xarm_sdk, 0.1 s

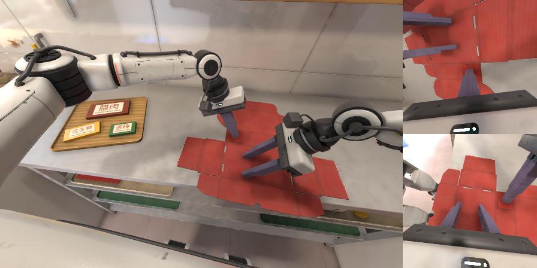R 393 -78 19, 1 54 -84, 100 -1 0, 52. L 508 -32 21, 0 -42 -91, 1 91 -42, 0. Base. Head 12 50. Camera 143 15 431, 63 13 -76, 20 -98 0
right.set_servo_cartesian([393.0, -77.9, 19.1, 179.9, -32.8, 89.6])
right.set_gripper_position(349)
left.set_servo_cartesian([508.0, -31.6, 21.1, -155.0, 0.0, 179.5])
left.set_gripper_position(0)
base.move(0.0, 0.0, 0.0)
head.move(11.5, 50.0)

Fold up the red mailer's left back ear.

right.set_servo_cartesian([392.9, -77.7, 5.1, 179.9, -32.2, 89.7])
left.set_servo_cartesian([508.5, -24.9, 45.4, -158.0, -0.1, 179.5])
